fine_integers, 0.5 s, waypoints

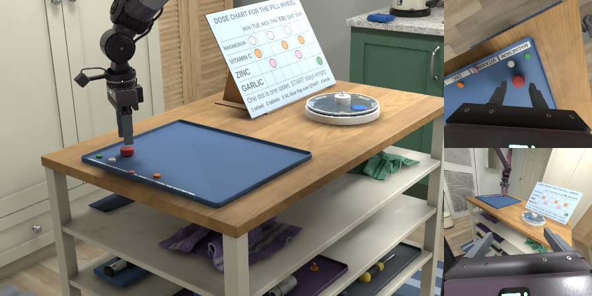R 356 -198 184, 9 97 -23, 96 -2 28, 110. L 234 726 54, 0 0 -100, 91 42 0, 47. Base. Camera -1182 374 564, 93 9 -36, 8 -100 -4
35596,-19799,18384,-12884,-15753,-13293,11000,23441,72555,5445,-16879,-26485,-15,4724,0,0,0

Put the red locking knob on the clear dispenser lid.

35617,-19781,18382,-12887,-15753,-13286,11000,23505,72583,2305,-17366,-26144,-32,4724,-26,-2,-1
